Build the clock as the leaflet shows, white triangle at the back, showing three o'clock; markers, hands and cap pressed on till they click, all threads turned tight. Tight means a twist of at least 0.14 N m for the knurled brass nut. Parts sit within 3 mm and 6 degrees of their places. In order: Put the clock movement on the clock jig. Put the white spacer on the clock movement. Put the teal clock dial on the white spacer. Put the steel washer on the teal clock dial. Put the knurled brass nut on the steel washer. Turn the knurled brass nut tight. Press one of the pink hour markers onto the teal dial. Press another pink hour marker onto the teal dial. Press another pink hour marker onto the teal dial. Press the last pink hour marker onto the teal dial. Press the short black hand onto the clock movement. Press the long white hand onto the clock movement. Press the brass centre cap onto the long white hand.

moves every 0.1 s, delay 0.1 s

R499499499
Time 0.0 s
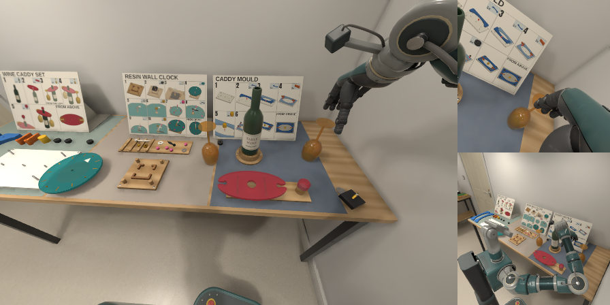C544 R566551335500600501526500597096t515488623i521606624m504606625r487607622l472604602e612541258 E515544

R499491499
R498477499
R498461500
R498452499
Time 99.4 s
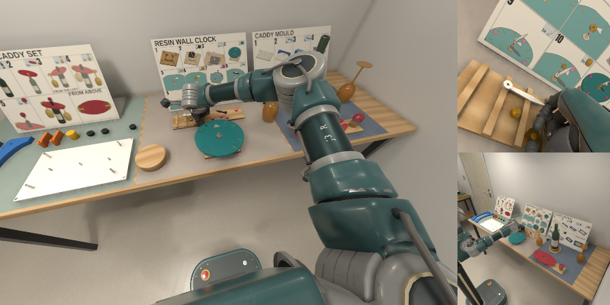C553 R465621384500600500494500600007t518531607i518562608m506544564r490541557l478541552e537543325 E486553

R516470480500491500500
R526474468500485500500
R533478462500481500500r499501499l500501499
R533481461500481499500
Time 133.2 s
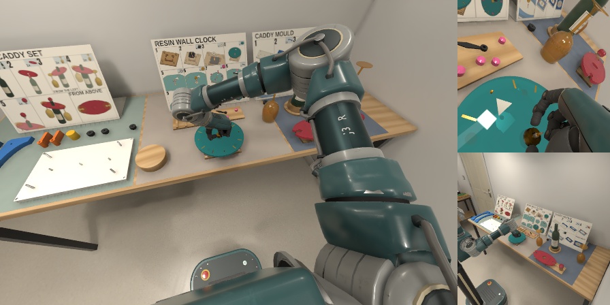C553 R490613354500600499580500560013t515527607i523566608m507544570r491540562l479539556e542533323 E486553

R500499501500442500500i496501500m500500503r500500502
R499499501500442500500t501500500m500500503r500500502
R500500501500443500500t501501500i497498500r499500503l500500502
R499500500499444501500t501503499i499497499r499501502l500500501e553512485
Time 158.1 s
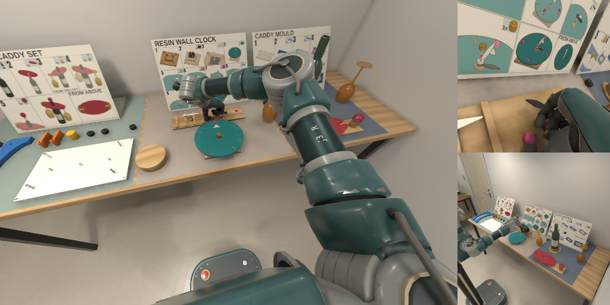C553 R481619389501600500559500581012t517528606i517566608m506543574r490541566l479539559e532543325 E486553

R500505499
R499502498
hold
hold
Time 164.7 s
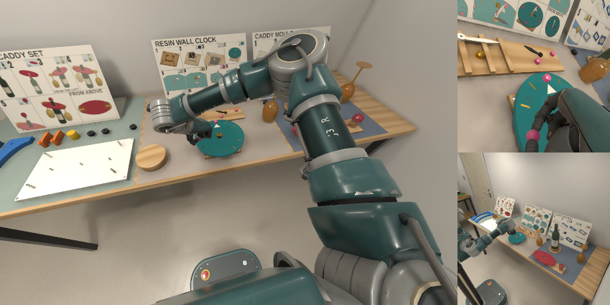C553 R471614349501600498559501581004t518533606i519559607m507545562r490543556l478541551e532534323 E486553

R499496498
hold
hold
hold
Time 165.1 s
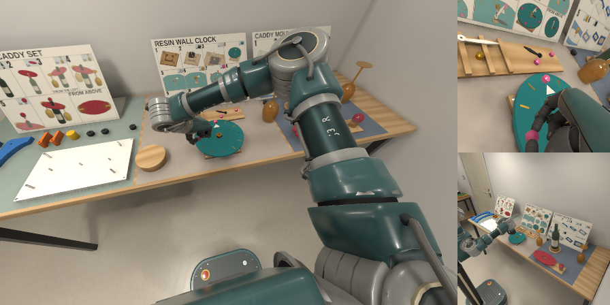C553 R471613349501600498559501581004t518533606i519559608m507545562r490543556l478541551e532534323 E486553

R499500499t500504498i500495498
R499501499t500500499i500499500
Rt500499500i500501500
Rt500498500i500502500
R500499499t500497500i500502499
Rt500497500i500503499
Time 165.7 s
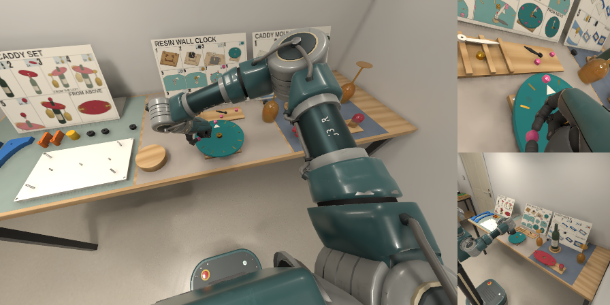C553 R471613349501600498559501581006t517531607i519561609m507545562r490543556l478541551e532534323 E486553

Rt500495500i500505499m500499504r500500503l500499502
Rt500498500i499505500m500498507r500499503l500498505
R499497499i499503500m500498508r500498507
R499486499m500499507r500499504
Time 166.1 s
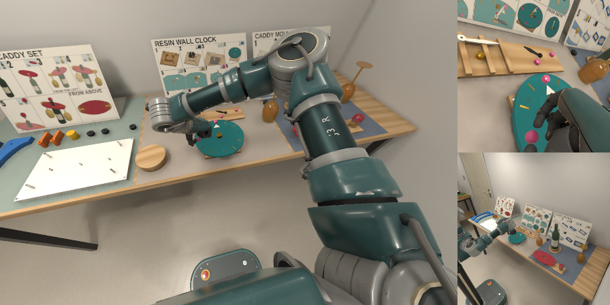C553 R471613349501600498559501581012t517527607i518566608m507543567r490542559l478540554e532534323 E486553

R501475502m500500505l501500502
R510473514r500500502l501500502
R520480527
R527491538r500500502l500500502
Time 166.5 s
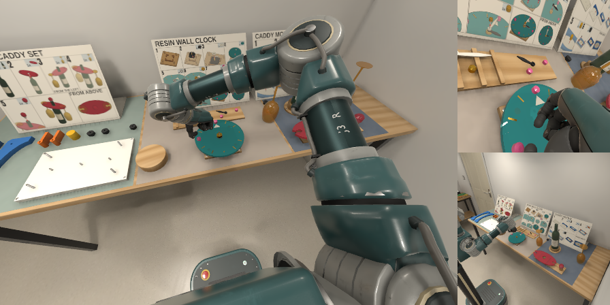C553 R474604353501600498559501581012t517528606i518566608m507543573r490541563l479539557e535530323 E486553

R529500542r500500502
R529504543501500500500
R529505542m500500501
R530507542r500499501
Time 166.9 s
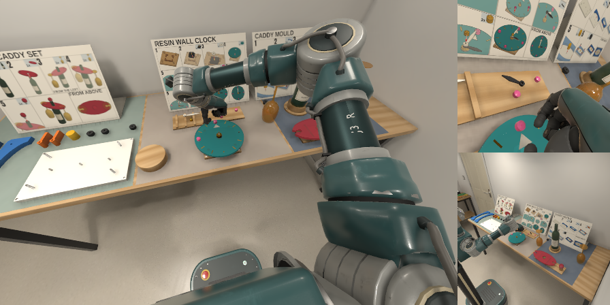C553 R485604371500600498559501581012t517528606i518566608m507543574r490541565l478539559e544531322 E486553

R530508542
R530510542
R529511541
R528512539
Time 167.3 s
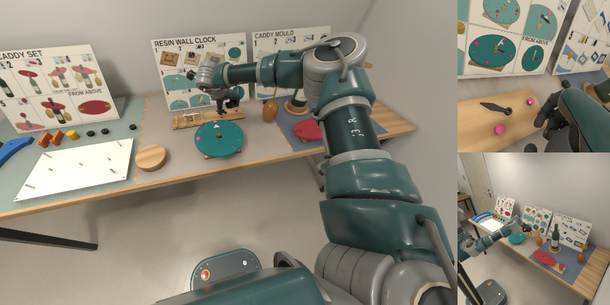C553 R498608389500600498559501581012t517528606i518566608m507543574r490540566l478539559e549535323 E486553

R525511536502500500500
R520509529
R514508521
R506509510
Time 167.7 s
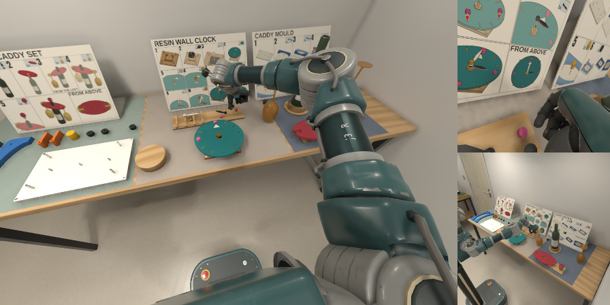C553 R508613403500600499559501581012t517528606i518566608m507543574r490540566l478539559e549541324 E486553

R501509503
R499506499
hold
hold
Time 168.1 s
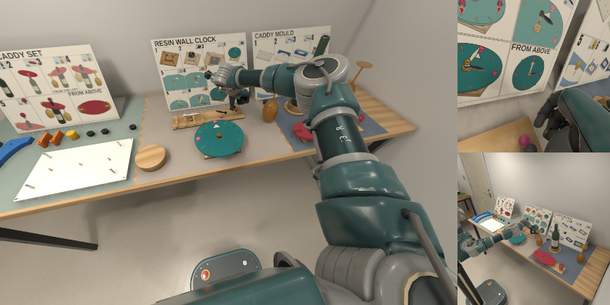C553 R509616405500600500559500581012t517528606i518566608m507543574r490540566l478539559e548544324 E486553

hold
R500502499
R500506498
R500510498
R499510498
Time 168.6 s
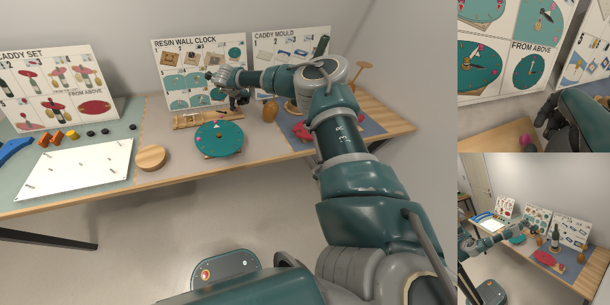C553 R509617405500600500559500581012t517528606i518566608m507543574r490540566l478539559e548545325 E486553

R499508499
R499505499
hold
hold
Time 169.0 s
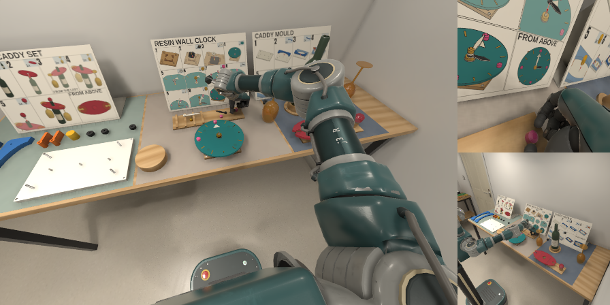C553 R509621405500600500559500581012t517528606i518566608m507543574r490540566l478539559e548547325 E486553

Rt500503500i500497500
Rt500505500i500495500
R500500499
Rt500503500i501495500
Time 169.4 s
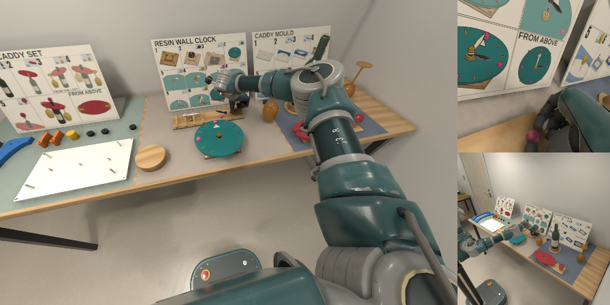C553 R509621405500600500559500581007t517531607i518563608m507543574r490540566l478539559e548547325 E486553

Ri501495500
Rt500498500i500499500
Rt500500499i500499499m500500499
Rt500503498i500497498m500500497r500500497l501500498
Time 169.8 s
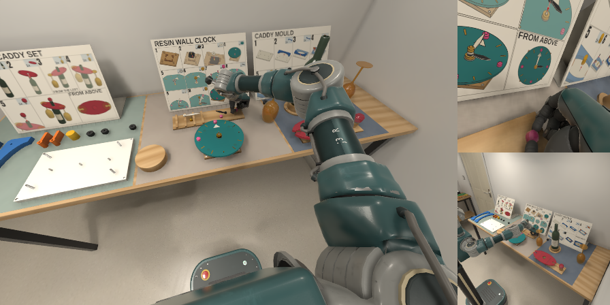C553 R509621405500600500559500581005t517531607i518560608m507543574r490540566l478539559e548547325 E486553

Rt501505497i501495497
Rt501504498m500500497r500500497l501501497
R499498498t501505498i501494498m500500497r500500497
Rm500500497r500500497l501500498
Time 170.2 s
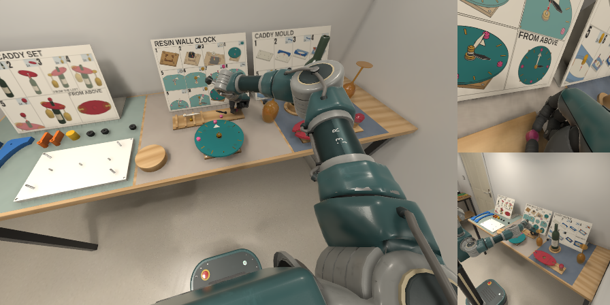C553 R509621405500600500559500581003t518533606i518559607m507543571r490540563l479540556e548547325 E486553

Rt500505498m500500497r500500497l500500498
R500499499i501493497m500500497r500500497l500500498
Rm500500497l500500498
R500497499m500500497r500501497l500501498
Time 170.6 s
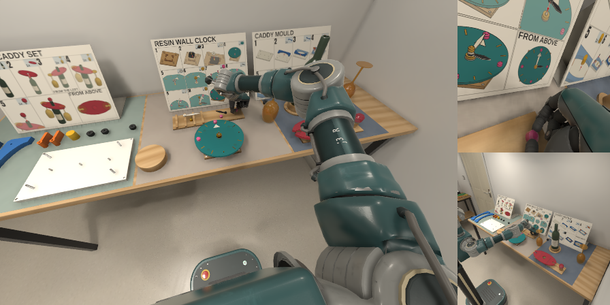C553 R509621405500600500559500581003t518533606i518559608m507543567r490540559l479540554e548547325 E486553

R499485499
R499472496m500501498l500501498
R496466482
R493470466m500501498r499501499l500501499
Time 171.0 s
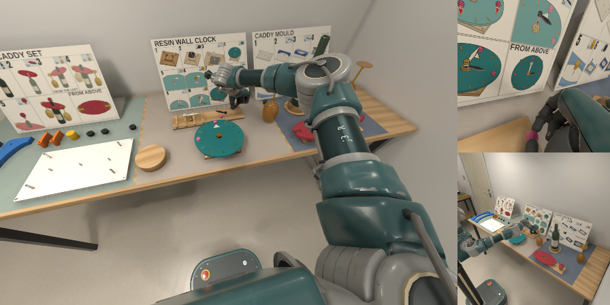C553 R509614404500600500559500581003t518533606i518559608m507544564r490541557l478541552e549544324 E486553

R490479454e517476493
R489488448
R488493444m500501500r500502499
R488494444
